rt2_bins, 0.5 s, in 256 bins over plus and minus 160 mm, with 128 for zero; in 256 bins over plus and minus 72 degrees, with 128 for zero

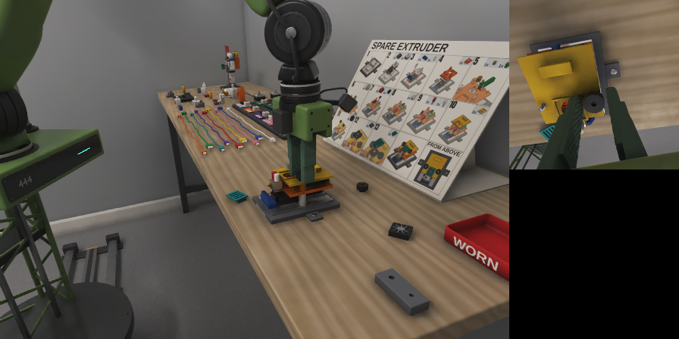R 803 -92 66, 0 0 -100, 58 -82 0, 29. Base. Camera 846 -644 317, -21 90 -38, 98 20 -7

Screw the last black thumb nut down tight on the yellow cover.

0 135 134 145 128 128 162 172 128 128 128
